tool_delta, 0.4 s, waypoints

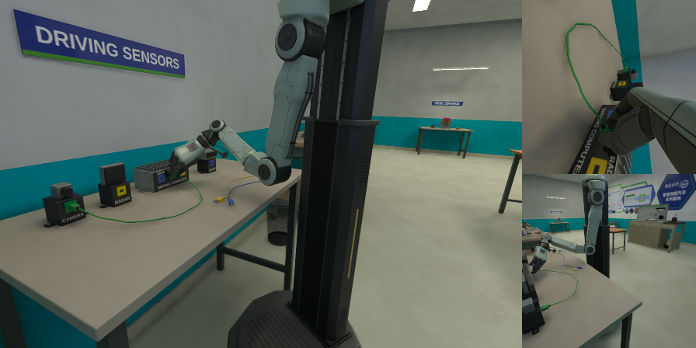R -354 289 1042, -59 75 29, -45 -2 -89, 0, tips 22 45 148, 22 74 150, 8 54 75, -13 52 67. Base. Camera 351, 1 26 96, 100 -3 0

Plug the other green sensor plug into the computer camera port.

R491497510502498499500t501527488i504472489m500500501r500499500 B500500500
